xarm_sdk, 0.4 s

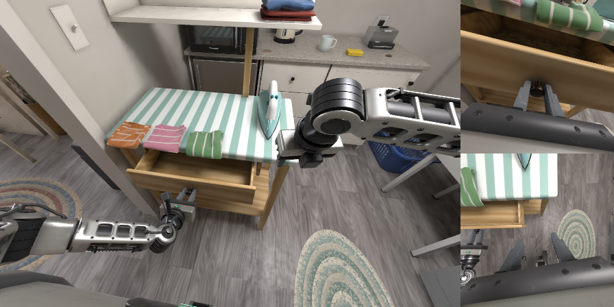R 408 -102 1017, 30 0 -95, 18 -98 5, 54. L 417 218 753, 91 -1 -41, -1 -100 0, 27. Base. Head 9 49. Camera 117 12 1355, 65 10 -75, 15 -99 0
right.set_servo_cartesian([407.6, -102.2, 1017.5, 176.8, -17.4, 11.4])
right.set_gripper_position(420)
left.set_servo_cartesian([416.9, 218.0, 752.6, -179.9, -65.7, -0.6])
left.set_gripper_position(212)
base.move(0.0, 0.0, 0.0)
head.move(8.6, 48.7)

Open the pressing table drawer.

right.set_servo_cartesian([407.5, -102.2, 1017.6, 176.8, -17.4, 11.4])
left.set_servo_cartesian([380.1, 218.2, 751.6, -179.0, -65.5, -1.4])
left.set_gripper_position(136)
